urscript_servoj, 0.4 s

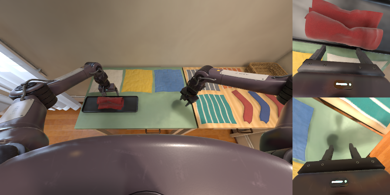R joints 83 52 -113 95 -62 -7 12, 453 -282 862, -1 0 -100, -86 -50 1, 51. L joints 63 38 -85 61 -69 -12 114, 541 290 818, 0 0 -100, -8 100 0, 100. Torso joints 815. Base. Head 0 60. Camera 123 0 1508, 49 0 -87, 0 -100 0
servoj([1.4449, 0.9153, -1.9677, 1.6564, -1.0836, -0.1175, 0.2013]) # right
rq_move(137) # right
servoj([1.1023, 0.6715, -1.4794, 1.0663, -1.2080, -0.2126, 1.9881]) # left
rq_move(23) # left
set_torso([0.815])
set_base([0.000, 0.000, 0.0000])
set_head([0.0007, 1.0508])

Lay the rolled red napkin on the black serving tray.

servoj([1.0802, 0.6962, -1.4778, 1.1100, -1.1928, -0.2259, 2.0015]) # left
set_head([0.0007, 1.0487])
